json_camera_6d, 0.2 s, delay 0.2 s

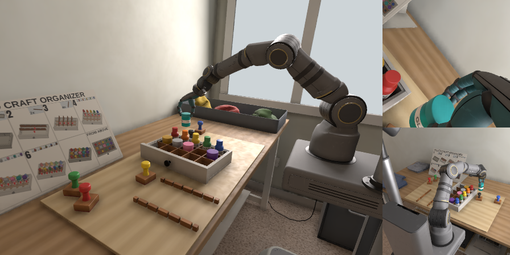R -23 -61 1024, -5 94 32, -91 -18 38, 36, tips 13 15 104, 18 65 105, 3 64 105. Base. Camera 421, 4 -95 -32
{"arm": {"position": [-0.023, -0.061, 1.024], "rotation": [-0.413, 0.278, -0.867, -0.909, -0.175, 0.377], "gripper": 0.036, "thumb": [0.013, 0.015, 0.104], "index": [0.018, 0.065, 0.105], "middle": [0.003, 0.064, 0.105]}, "base": [0.000, 0.000, 0.000]}

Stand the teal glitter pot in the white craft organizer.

{"arm": {"position": [0.008, -0.059, 0.911], "rotation": [-0.102, 0.315, -0.944, -0.994, -0.068, 0.085], "gripper": 0.022, "thumb": [0.014, 0.033, 0.100], "index": [0.017, 0.051, 0.102], "middle": [0.003, 0.059, 0.104]}, "base": [0.000, 0.000, 0.000]}
